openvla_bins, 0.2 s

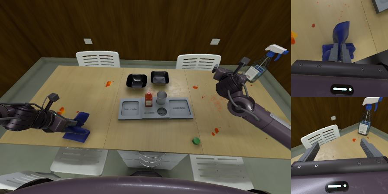R 415 -131 598, 51 -46 73, 85 42 -33, 110. L -342 118 565, 20 27 94, 88 37 -29, 8. Base. Camera 612, 0 -62 -79

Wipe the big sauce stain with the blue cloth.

128 128 128 128 128 128 255 128 136 149 128 128 128 11 128 128 128
